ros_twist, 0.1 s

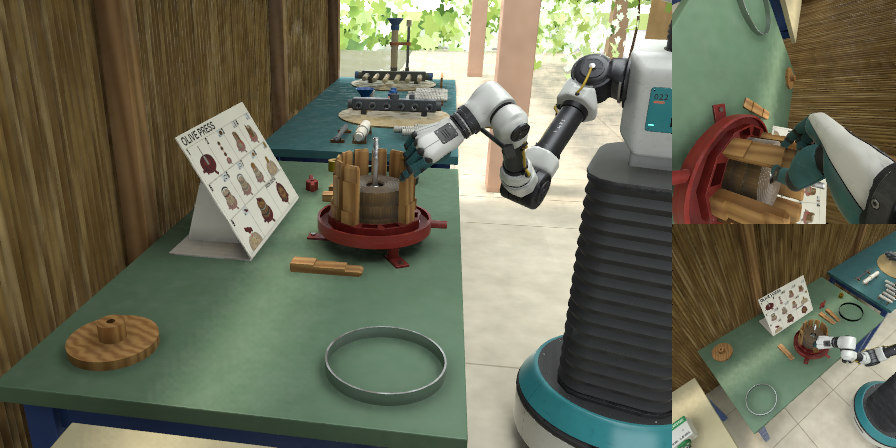R 566 -458 179, -11 -67 -74, 98 -18 2, 17, tips 14 25 124, 15 68 125, 7 45 63, -10 43 56, -22 42 51. Base. Camera 1760 22 560, -82 -45 -36, -48 87 0

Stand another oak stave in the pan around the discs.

twist: {linear: {x: 0.000, y: -0.006, z: -0.023}, angular: {x: 0.00, y: 0.00, z: 0.00}}
gripper: {position: 0.001}
thumb: {thumb_x: 0.000, thumb_y: 0.000, thumb_z: 0.000}
index: {index_x: 0.000, index_y: 0.000, index_z: 0.000}
middle: {middle_x: 0.000, middle_y: 0.000, middle_z: 0.000}
ring: {ring_x: 0.000, ring_y: 0.000, ring_z: 0.000}
little: {little_x: 0.000, little_y: 0.000, little_z: 0.000}
cmd_vel: {linear: {x: 0.000, y: 0.000}, angular: {z: 0.00}}
